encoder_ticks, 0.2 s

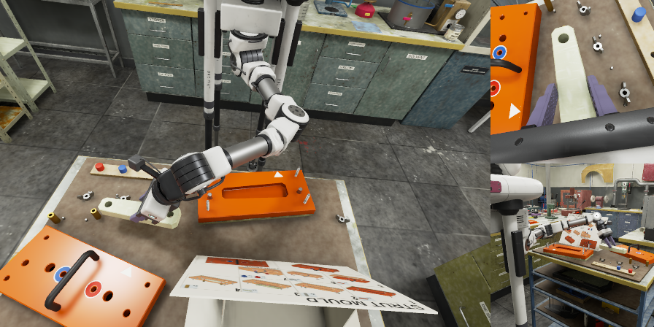R joints -28 88 76 74 67 77 50, 836 -223 106, -5 -63 -78, -100 8 0, 44. Torso joints 628. Base. Camera 1126 -7 649, -65 4 -76, -5 99 10
1726,3047,2911,2895,2809,2924,2612,44,628,0,0,2048

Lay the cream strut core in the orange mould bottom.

1645,3065,2889,2998,2792,2932,2550,39,628,0,0,2048
